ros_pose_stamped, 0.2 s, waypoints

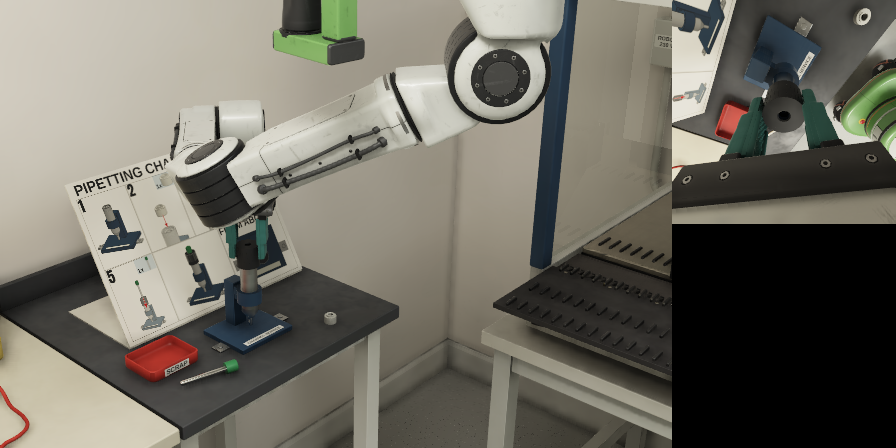R 841 3 165, 0 0 -100, -71 -71 0, 39. Base. Camera -357 832 840, 70 -60 -40, -65 -76 0
pose: {position: {x: 0.8411, y: 0.0032, z: 0.1650}, orientation: {x: 0.924, y: -0.383, z: -0.001, w: 0.000}}
gripper: {position: 0.0389}
base: {forward: 0.0000, left: 0.0000, turn_left: 0.000}

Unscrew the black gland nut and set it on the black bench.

pose: {position: {x: 0.8412, y: 0.0038, z: 0.1646}, orientation: {x: 0.925, y: -0.380, z: -0.001, w: -0.001}}
gripper: {position: 0.0290}
